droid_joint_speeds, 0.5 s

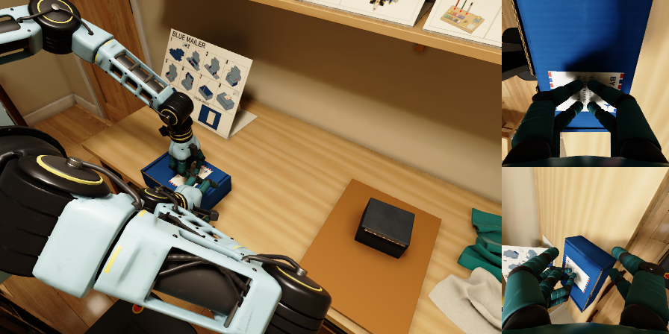R joints 39 59 -96 139 -12 -73 -97, 360 -135 138, 70 13 -70, -67 -21 -71, 73, tips 18 -45 131, 19 45 131, -19 44 132, -19 -44 131. L joints 91 5 -126 83 -84 54 72, 442 5 92, 1 0 -100, 100 -4 1, 4, tips 19 10 131, 19 -10 131, -19 -11 131, -19 10 131. Torso joints 811. Base. Camera 50 -493 743, 57 40 -72, 58 -81 2

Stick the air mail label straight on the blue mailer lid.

[0.00, 0.00, 0.00, 0.00, 0.00, 0.00, 0.00, 0.35, 0.000, 0.000, 0.000, 0.000, 0.000, 0.000, 0.000, 0.000, 0.000, 0.000, 0.000, 0.000, 0.03, 0.02, 0.01, 0.05, 0.00, 0.01, 0.02, 0.96, 0.000, 0.000, 0.000, 0.000, 0.000, 0.000, 0.000, 0.000, 0.000, 0.000, 0.000, 0.000, 0.000, 0.000, 0.000, 0.000]
